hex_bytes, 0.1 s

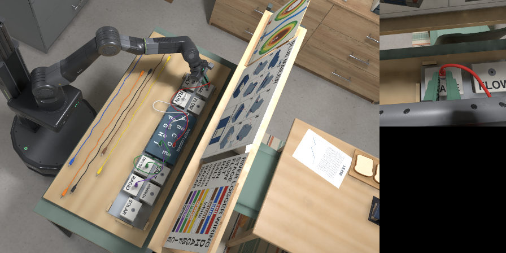R 334 1569 939, 52 82 -24, -43 0 -90, 11. Base. Camera 1667, 14 90 40, 99 -16 0

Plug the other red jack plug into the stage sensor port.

7DA7F7837800800800FFF800800800
